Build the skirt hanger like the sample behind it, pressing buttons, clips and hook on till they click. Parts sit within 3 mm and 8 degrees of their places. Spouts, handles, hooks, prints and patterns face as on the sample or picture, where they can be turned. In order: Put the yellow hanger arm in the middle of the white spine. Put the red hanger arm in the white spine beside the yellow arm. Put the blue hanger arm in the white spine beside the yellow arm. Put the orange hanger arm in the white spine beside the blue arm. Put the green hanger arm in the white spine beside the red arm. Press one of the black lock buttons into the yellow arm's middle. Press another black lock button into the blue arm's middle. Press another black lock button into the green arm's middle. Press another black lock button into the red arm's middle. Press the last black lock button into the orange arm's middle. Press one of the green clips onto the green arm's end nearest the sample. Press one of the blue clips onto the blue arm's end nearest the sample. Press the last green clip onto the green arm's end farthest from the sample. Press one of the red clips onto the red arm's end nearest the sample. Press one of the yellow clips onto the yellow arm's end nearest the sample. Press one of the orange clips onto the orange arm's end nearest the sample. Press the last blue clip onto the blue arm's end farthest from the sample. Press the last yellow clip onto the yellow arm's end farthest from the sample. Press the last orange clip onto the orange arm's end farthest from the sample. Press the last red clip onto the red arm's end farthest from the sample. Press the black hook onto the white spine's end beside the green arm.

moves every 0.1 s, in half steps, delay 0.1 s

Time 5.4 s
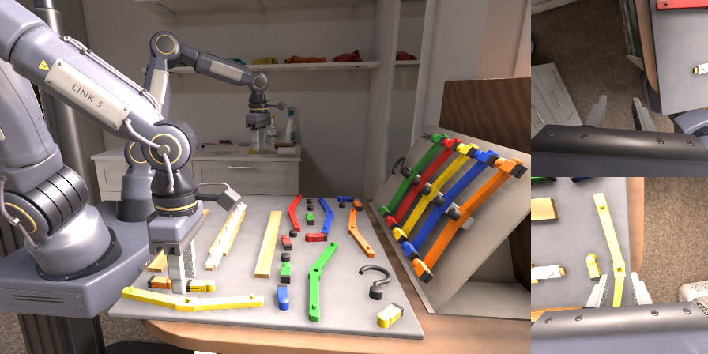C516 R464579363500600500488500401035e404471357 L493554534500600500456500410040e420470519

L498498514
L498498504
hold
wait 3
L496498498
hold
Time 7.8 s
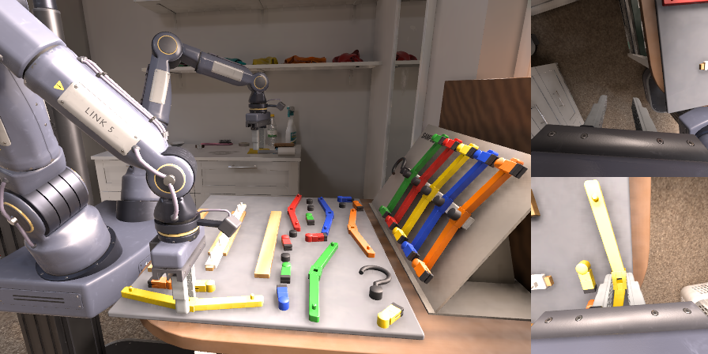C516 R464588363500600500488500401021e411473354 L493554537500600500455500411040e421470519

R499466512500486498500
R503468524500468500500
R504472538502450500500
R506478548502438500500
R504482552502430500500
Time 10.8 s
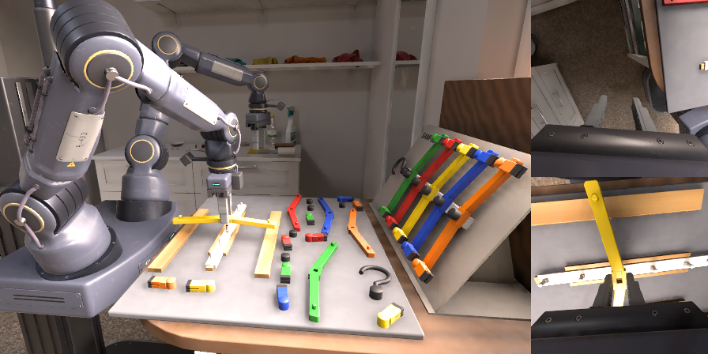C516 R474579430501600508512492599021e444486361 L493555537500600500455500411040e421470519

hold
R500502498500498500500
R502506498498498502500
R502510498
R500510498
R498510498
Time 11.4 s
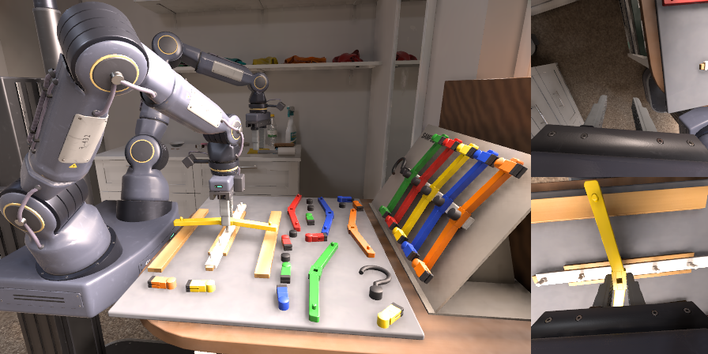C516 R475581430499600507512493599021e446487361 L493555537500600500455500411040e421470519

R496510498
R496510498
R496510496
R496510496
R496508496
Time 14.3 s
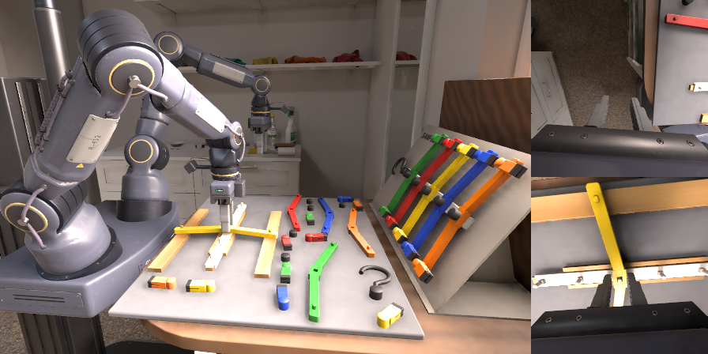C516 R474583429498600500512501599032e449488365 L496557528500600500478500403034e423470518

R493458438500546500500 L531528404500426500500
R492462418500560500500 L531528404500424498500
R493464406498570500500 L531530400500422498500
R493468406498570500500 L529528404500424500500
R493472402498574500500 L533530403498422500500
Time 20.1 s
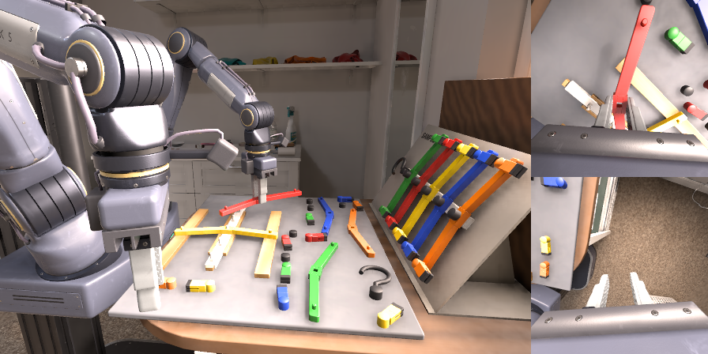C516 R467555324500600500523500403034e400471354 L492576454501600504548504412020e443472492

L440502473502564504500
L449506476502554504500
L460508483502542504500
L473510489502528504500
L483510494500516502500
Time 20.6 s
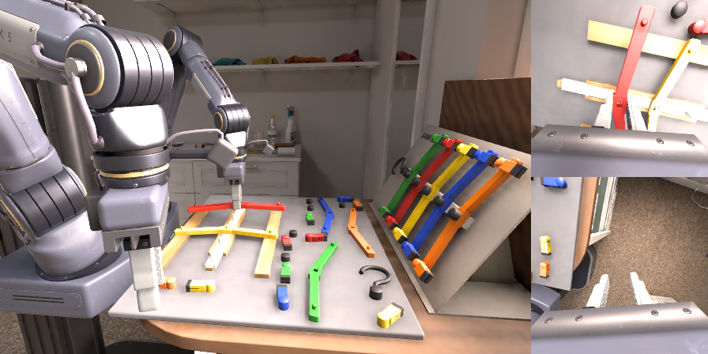C516 R467555324500600500523500403034e400471354 L478577447501600508496508400020e440471492

L492508497500508500500
hold
hold
hold
L498500502
L496504504498500502500
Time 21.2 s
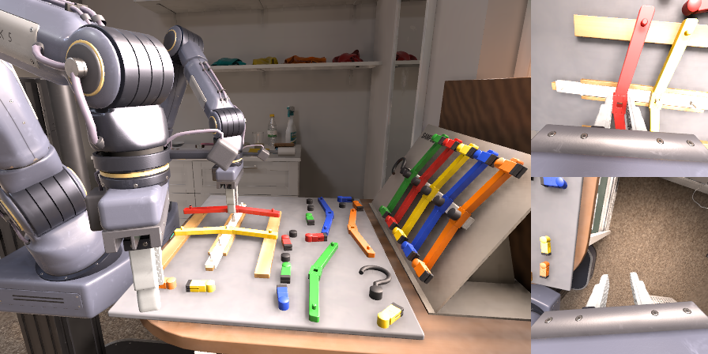C516 R468555324500600500523500403034e400471354 L476579446501600508488508401020e441471491

L496508504498500504500
L498510502
L498510500
L498510502
L498510500
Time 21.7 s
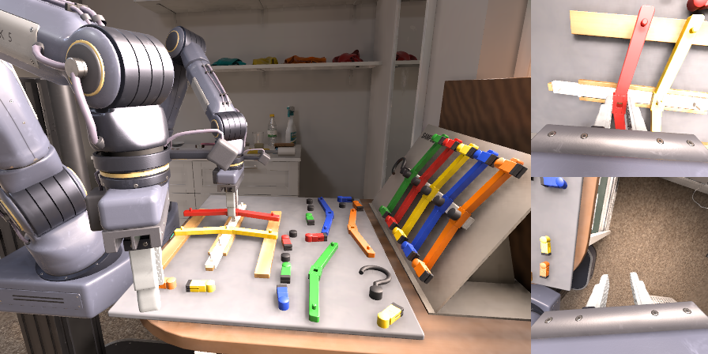C516 R468555324500600500523500403034e400471354 L476581446499600508488507401020e442472491

L496510500
L496510500
L496508498
L498506498
L500504498
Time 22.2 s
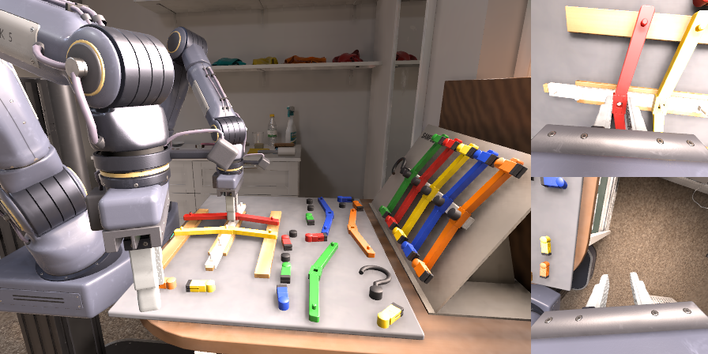C516 R468555324500600500523500403034e400471355 L476584446499600508488508401020e444472489

L502502498
L504500498
L504502498
hold
L498500498496500500500
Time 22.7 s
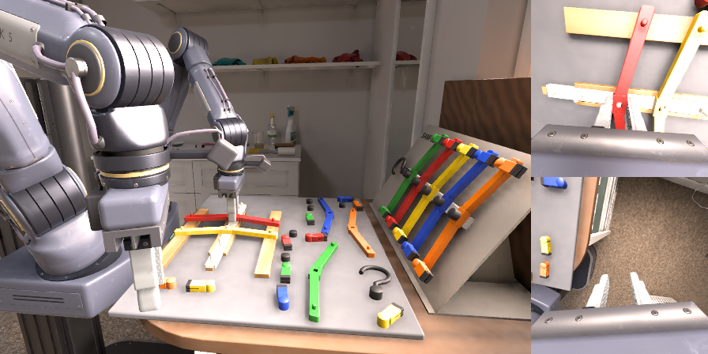C516 R468555324500600500523500403034e400471354 L476585446499600508488508401020e445473489

L496502498492500501500
L496504500490500499500
L498504500490500501500
L498504500492500501500
hold
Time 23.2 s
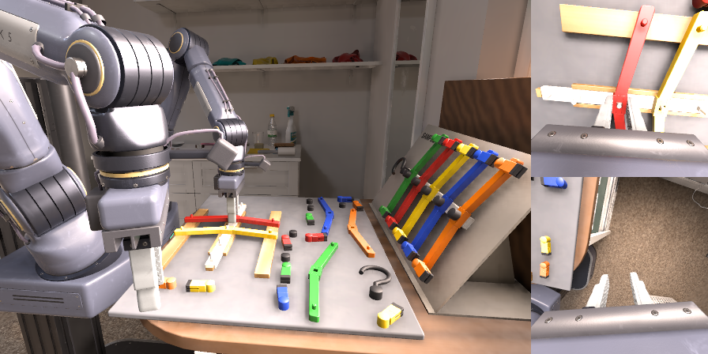C516 R467555324500600500523500403034e400471354 L476586446499600501488501401020e444473491

hold
hold
L498500500500500502513
hold
hold
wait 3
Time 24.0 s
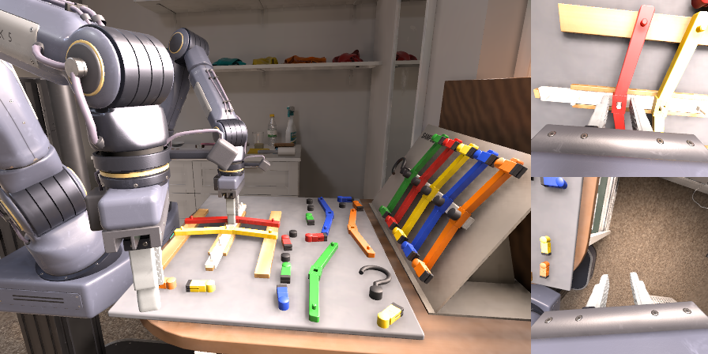C516 R468555324500600500523500403034e400471354 L476586446499600500488500401033e445473492

L498492502
L498480502
L508470503498506500500
L527470507498520500500
L552476512500536500500
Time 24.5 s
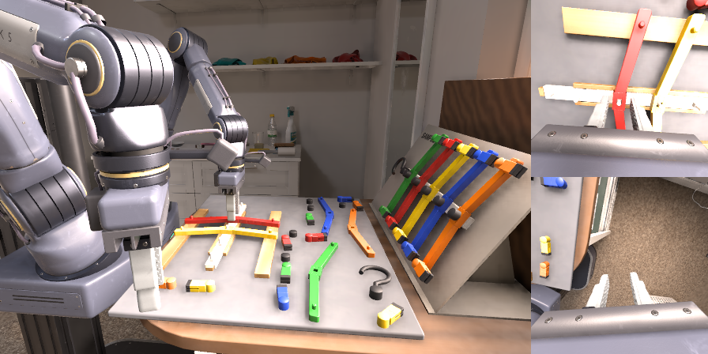C516 R467555324500600500523500403034e400471354 L477583446498600500486500401033e443472494

L574482515500550500500
L588486516500560500500
L595490519500564498500
L597492519498568498500
L599494519498568498500
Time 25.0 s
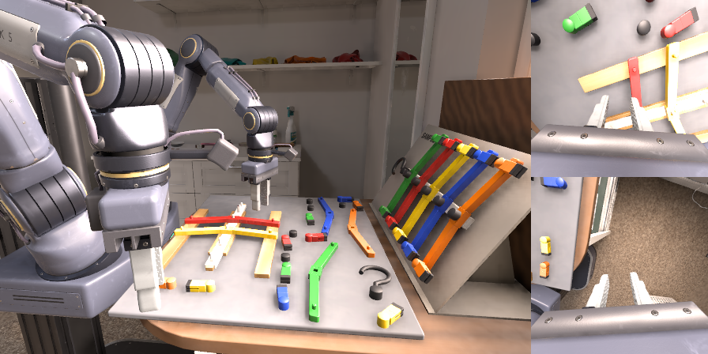C516 R468555324500600500523500403034e400471354 L497578450498600500443499418033e452477497

L599496519500566498500
L599496519500568498500
L597498519500568498500
L595500519500566498500
L588502516500562498500
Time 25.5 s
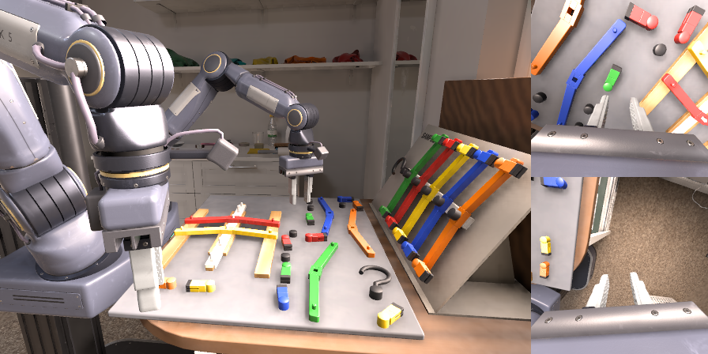C516 R468555324500600500523500403034e400471355 L525577455499600500405499468033e467489498

L572502514500550498500
L554504510500538498500
L533504508500524498500
L519504504500514498500
L506500503500506498500
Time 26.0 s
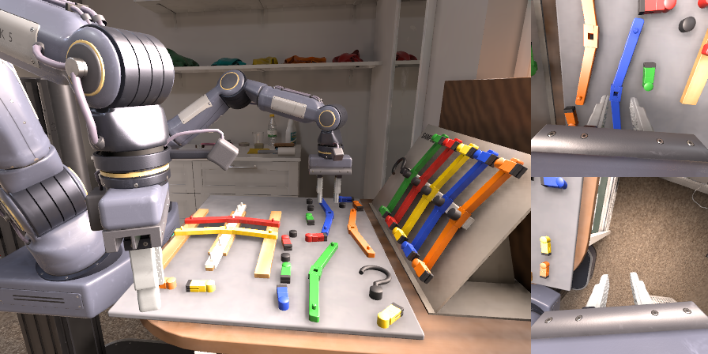C516 R468555324500600500523500403034e399471355 L543578458499600500400499510033e477501496

hold
hold
L498500500
hold
hold
L498498500
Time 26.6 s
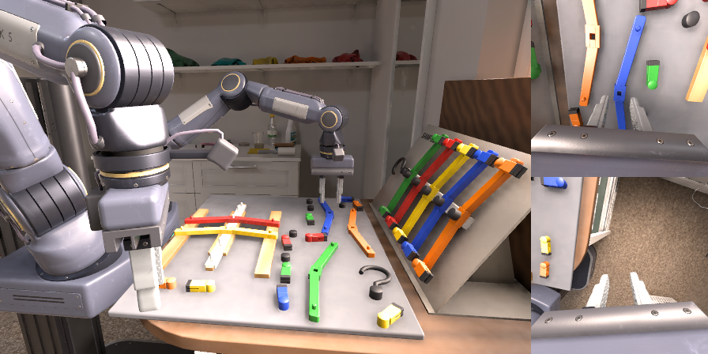C516 R468555324500600500523500403034e399471355 L544579458500600500401500512033e477502496

hold
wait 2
L498516500
L498532498
L500538500
L500532502
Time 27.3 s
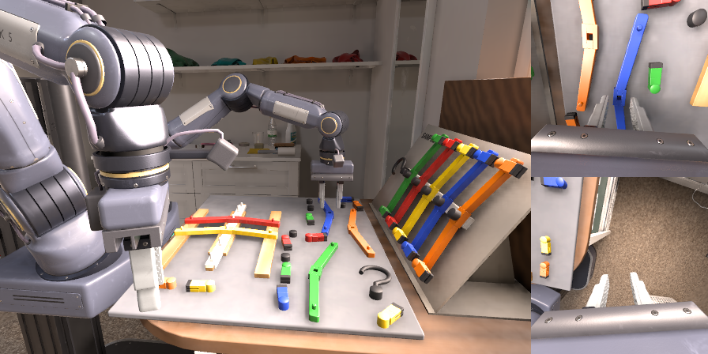C516 R468555324500600500523500403034e399471355 L544583458500600500401500512033e478503495

L498528502
L496518500500500500466
L498508500
hold
hold
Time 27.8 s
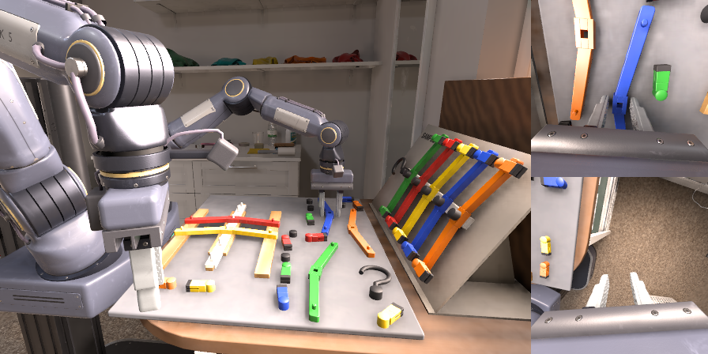C516 R468555324500600500523500403034e399471355 L544589458500600500401500512033e479506495

hold
hold
L498496500
L498484500
L496472500
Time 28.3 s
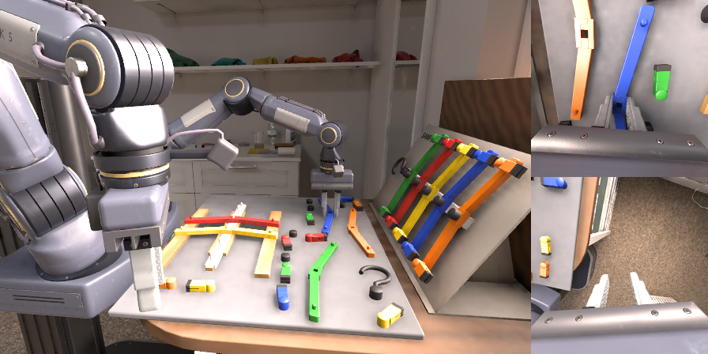C516 R468555324500600500523500403034e399471355 L544589458500600500401500512020e479506495

L483460492500492500500
L468456482500480500500
L444458466502466500500e471458497
L424466455502454500500
L411474446502446500500
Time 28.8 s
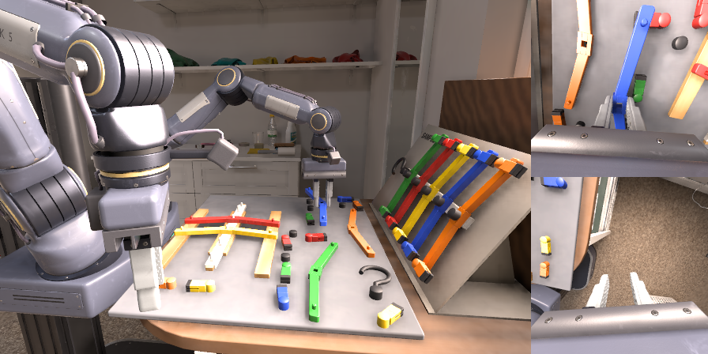C516 R468554324500600500523500403034e399471355 L535579452500600501400500494020e474498495

L405478443502440498500
L405484443504440498500
L405488443502440500500
L405492443502440500500
L405494443502440498500
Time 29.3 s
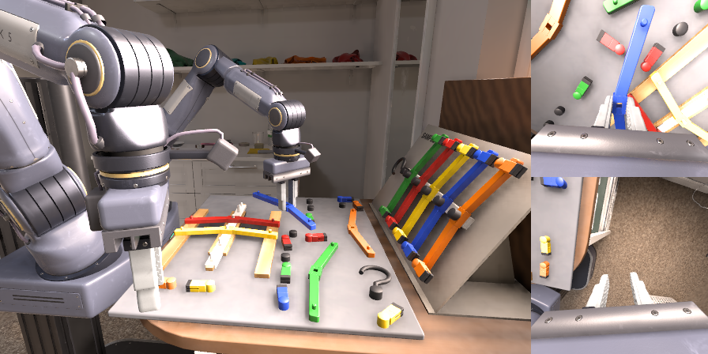C516 R467555324500600500523500403034e400471355 L510574436501600504419503442020e462485488

L402498441502438496500
L404500441502438498500
L407504442502440498500
L411508446502444496500
L420510453502452496500
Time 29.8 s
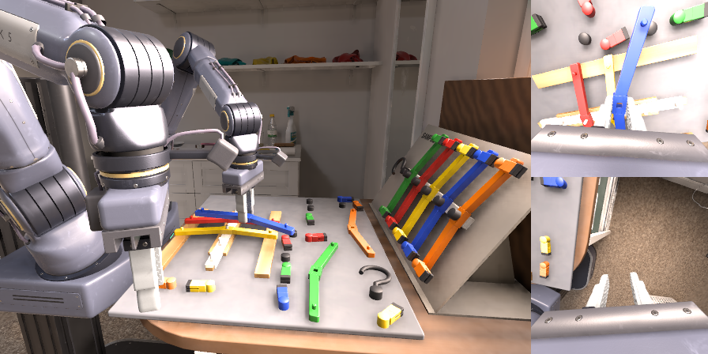C516 R468555324500600500523500403034e400471354 L484575420501600506463506407020e451477476

L440512467502462498500
L463516480500474500500
L479516490500486500500
L489508495
L496500498
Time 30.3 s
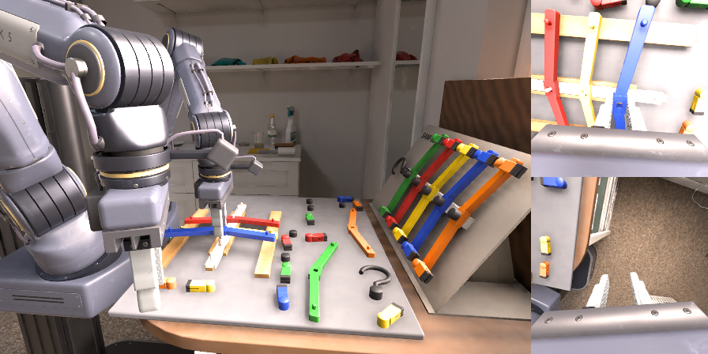C516 R468555324500600500523500403034e400471354 L472579413501600508488508401020e445476467

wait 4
L498496504
hold
L498498502
hold
hold
hold
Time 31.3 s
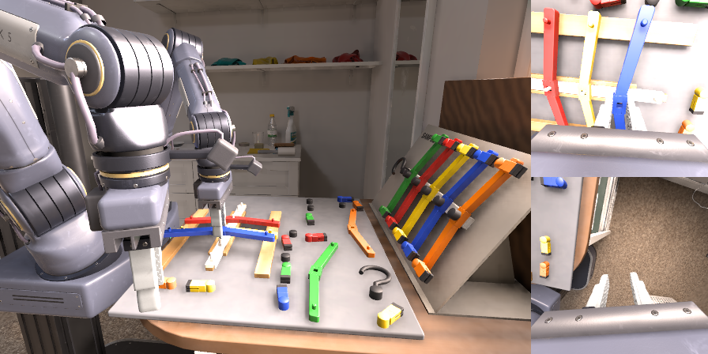C516 R467555324500600500523500403034e400471354 L472579412501600508488508401020e445476467

L498504502500500498500
L498508502500498496500
L498510502
L498510502500500498500
L498510502
L496510502
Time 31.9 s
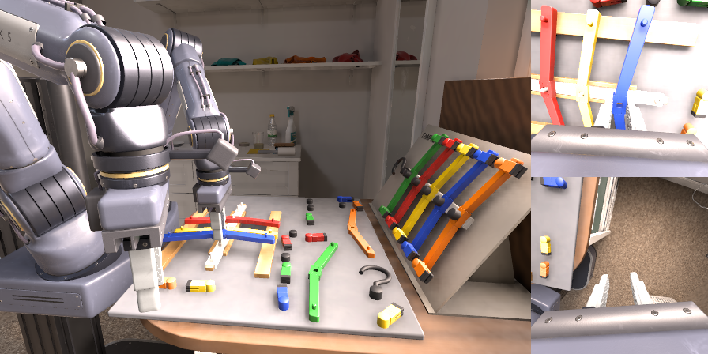C516 R467555324500600500523500403034e400471354 L472581412503600508489508401020e445477466

L496510502
L496510500
L496510498
L496508498
L498506496
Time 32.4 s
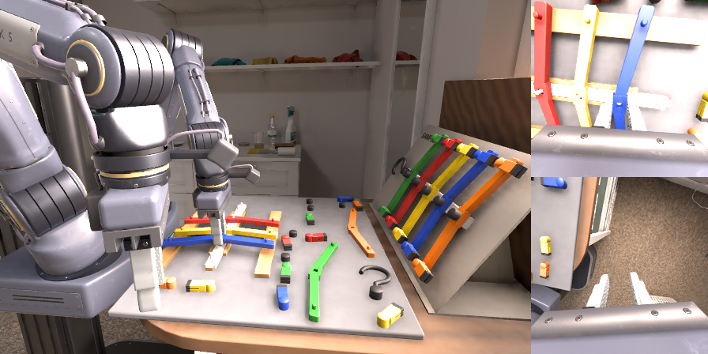C516 R468555324500600500523500403034e400471355 L472584413503600508489509401020e446477465

hold
L502502496
hold
L502502496496500500500
L500502496
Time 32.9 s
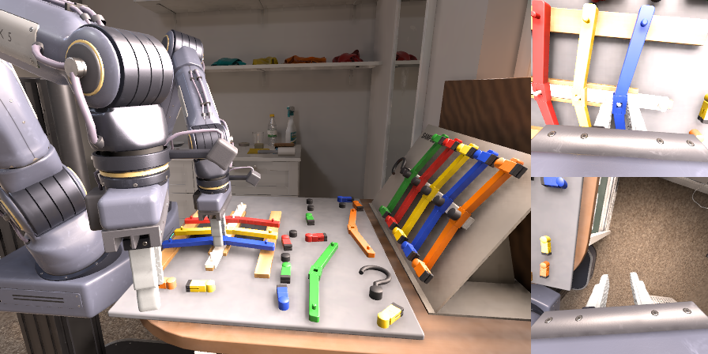C516 R467555324500600500523500403034e400471354 L472585413503600509489509401020e446478464

L498500498494500499500
L498502498490500499500
L498504498488500501500
L498506500490500501500
L498504500494500499500
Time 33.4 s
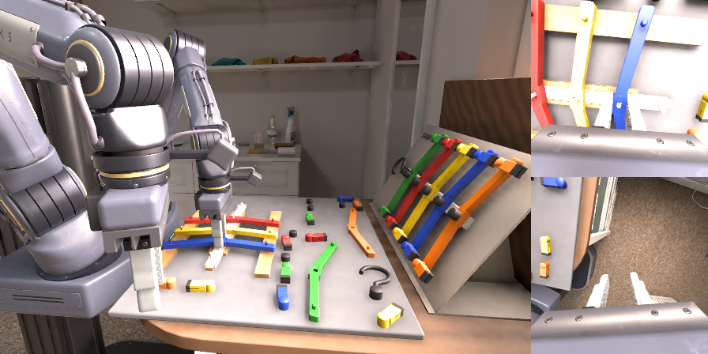C516 R468555324500600500523500403034e400471354 L472586413501600503489503401020e447478467

hold
hold
L498498502500500500500
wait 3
L498498502500500500513
hold
hold
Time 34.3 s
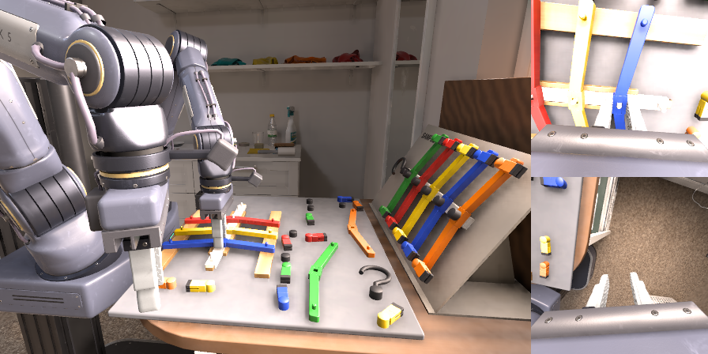C516 R467555324500600500523500403034e400471354 L472586413500600500488500401020e448477468

hold
hold
hold
L498496500
L498484500498500496500
L504474502498496496500
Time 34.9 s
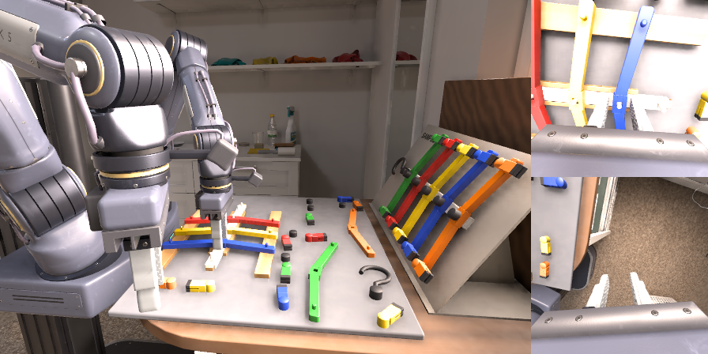C516 R468555324500600500523500403034e400471354 L472586413500600501488501401033e448477468

L523472507500486498500
L548474514500474500500
R498498502 L573480522500460502500
L590486526498450500500
L598490527498444500500
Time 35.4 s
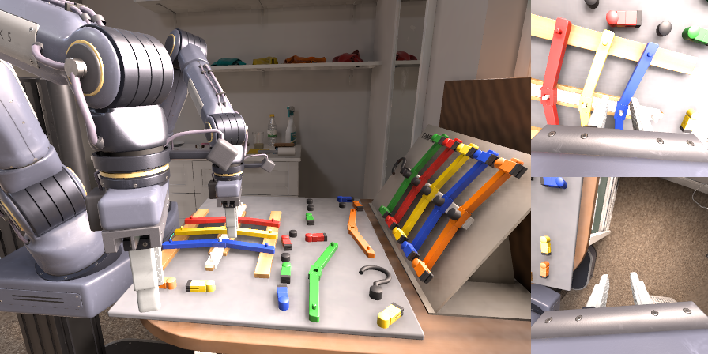C516 R467555324500600500523500403034e400471355 L482580415501600500507500400033e448477471

L598490527500444500500
L604492528500442500500
L604494530500440500500
L602496530500442500500
L600496527500444498500
